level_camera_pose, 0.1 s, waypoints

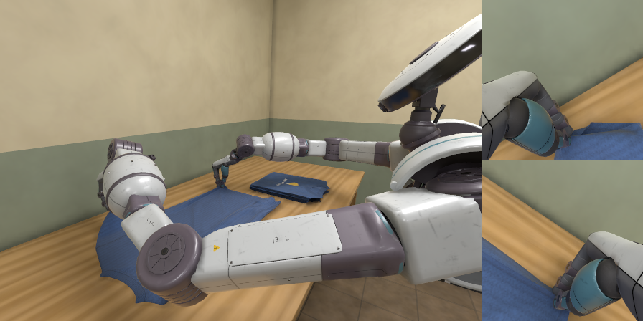R -105 416 1156, -7 100 5, -83 -9 55, 0, tips 21 48 155, 30 63 155, 6 63 155. L -463 369 801, -8 100 4, 86 9 -51, 0, tips 21 -51 153, 29 -63 155, 6 -64 155. Base. Camera 454, 0 24 97, 100 0 0
R474604539493600505417491555000t500500500i500500500m500500500 L384592450492600504586509449000t500500500i500500500m500500500 B500500500

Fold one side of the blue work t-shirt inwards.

R475602539488599509417485554000t502521493i499489496m500495498 L387587448492600504585509449000t502484494i500511496m500505497 B500500499
